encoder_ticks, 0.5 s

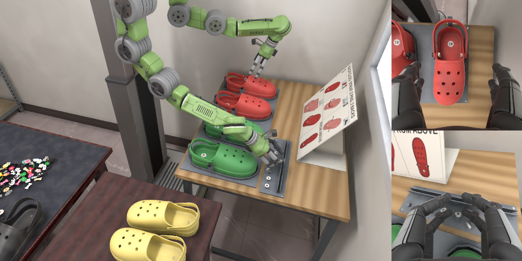R joints 10 -13 47 45 46 -48 60, 625 -197 56, 68 26 -68, 29 -96 -7, 19, tips 18 -18 147, 18 17 147, -18 18 147, -18 -17 147. L joints 17 -6 69 30 53 -149 -47, 424 338 142, -37 2 -93, -1 100 3, 126, tips 19 76 145, 18 -76 145, -18 -76 145, -18 76 146. Torso joints 787. Base. Camera 615 -1040 898, -28 70 -66, 94 35 -3
2158,1897,2583,2562,2575,1501,2728,19,18,-18,147,18,17,147,-18,18,147,-18,-17,147,2243,1980,2835,2387,2649,351,1511,126,19,76,145,18,-76,145,-18,-76,145,-18,76,146,787,0,0,2048

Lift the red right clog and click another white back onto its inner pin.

2138,1911,2583,2534,2507,1521,2790,19,18,-18,146,18,17,147,-18,17,147,-18,-17,147,2243,1980,2835,2387,2649,351,1511,126,19,76,145,18,-76,145,-18,-77,145,-18,76,146,787,0,0,2048
